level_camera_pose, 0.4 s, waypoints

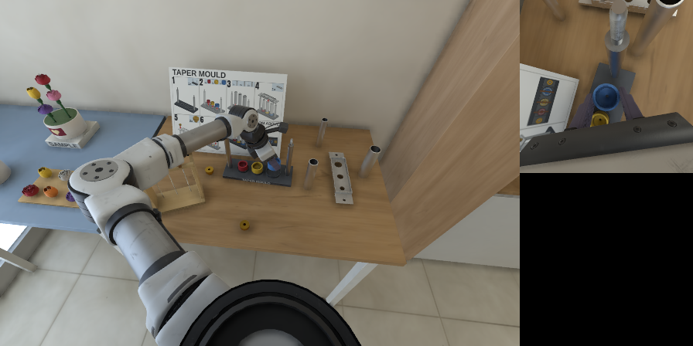R 47 601 557, 41 90 14, 35 -1 -94, 44. Base. Head 6 50. Camera 1458, 0 77 64, 100 0 0
R512650389541590514535499406044 B500500500 E500500

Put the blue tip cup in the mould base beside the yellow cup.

R511653389541590514535499406039
